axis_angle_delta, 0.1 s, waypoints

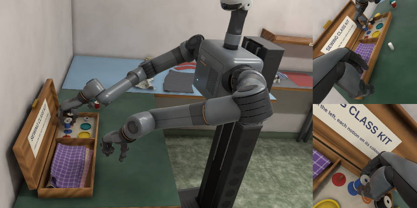R 721 -155 874, 10 -2 -99, 98 -18 10, 21, tips 17 27 124, 25 64 125, 6 64 124, -14 42 56. L 553 184 937, 1 1 -100, -65 76 0, 40, tips 17 -19 124, 26 -75 125, 6 -75 125, -13 -40 67. Camera 715 984 1625, -31 -82 -48, -95 29 12

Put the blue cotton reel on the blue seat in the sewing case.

right position: 0.0 0.0 -0.5; rotation: 0.06 -0.24 0.97 0.5; gripper: 0.7; thumb: 0.1 1.4 -0.3; index: -0.1 -0.7 -0.1; middle: 0.0 -0.6 -0.2; ring: 0.0 -0.1 0.0
left position: 0.0 0.0 0.0; thumb: 0.0 0.0 0.0; index: 0.0 0.0 0.0; middle: 0.0 0.0 0.0; ring: 0.0 0.0 0.1
